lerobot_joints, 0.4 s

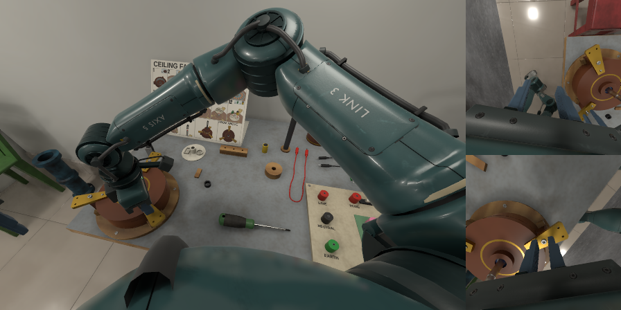R joints 106 -10 -116 84 -69 64 162, 384 113 94, 0 0 -100, -97 -23 0, 18. L joints 132 80 -127 129 -82 89 -89, 331 328 182, 1 0 -100, 70 -71 1, 46. Torso joints 396. Base. Head -18 46. Camera 106 -25 506, 66 -22 -72, -32 -95 0
{"right_j1.pos": 106.3, "right_j2.pos": -10.2, "right_j3.pos": -116.5, "right_j4.pos": 83.6, "right_j5.pos": -68.5, "right_j6.pos": 64.2, "right_j7.pos": 161.6, "right_grip.pos": 17, "left_j1.pos": 132.5, "left_j2.pos": 80.3, "left_j3.pos": -127.1, "left_j4.pos": 128.9, "left_j5.pos": -81.9, "left_j6.pos": 89.4, "left_j7.pos": -88.9, "left_grip.pos": 42, "t1.pos": 396.4, "forward.pos": 0.0, "left.pos": 0.0, "turn_left.pos": 0.0, "pan.pos": -18.4, "tilt.pos": 45.7}

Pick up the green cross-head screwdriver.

{"right_j1.pos": 104.8, "right_j2.pos": -9.2, "right_j3.pos": -113.9, "right_j4.pos": 83.8, "right_j5.pos": -71.1, "right_j6.pos": 66.7, "right_j7.pos": 137.9, "right_grip.pos": 17, "left_j1.pos": 132.5, "left_j2.pos": 80.2, "left_j3.pos": -127.1, "left_j4.pos": 128.9, "left_j5.pos": -81.9, "left_j6.pos": 89.3, "left_j7.pos": -88.9, "left_grip.pos": 42, "t1.pos": 396.4, "forward.pos": 0.0, "left.pos": 0.1, "turn_left.pos": 0.0, "pan.pos": -18.4, "tilt.pos": 45.7}
